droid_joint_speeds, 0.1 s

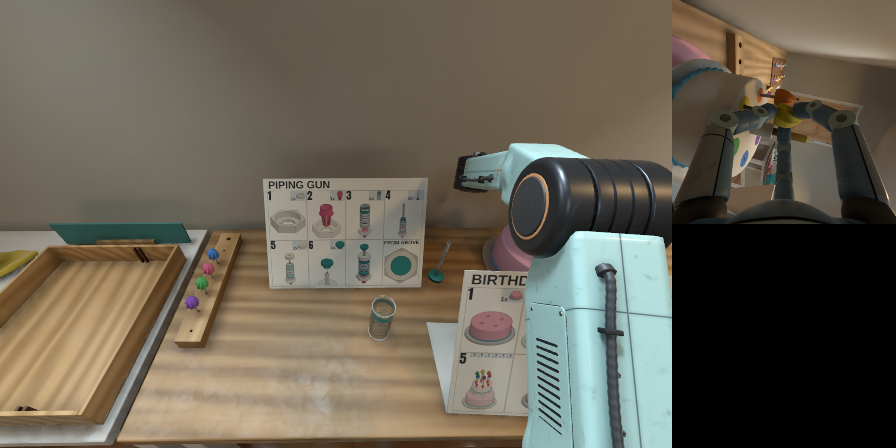R joints 15 35 77 -86 68 143, 559 -396 1067, 4 -98 -21, -38 -21 90, 23, tips 0 -18 146, 17 10 146, -17 10 146. Torso joints 191. Base. Head -6 42. Camera 60 202 1446, 74 -7 -67, -10 -100 0

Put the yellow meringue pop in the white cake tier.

[-0.02, 0.10, -0.04, -0.09, 0.06, 0.02, 0.95, 0.000, 0.000, 0.000, 0.000, 0.000, 0.000, 0.000, 0.000, 0.000, 0.000, 0.000, 0.000, 0.00, 0.00, 0.00]
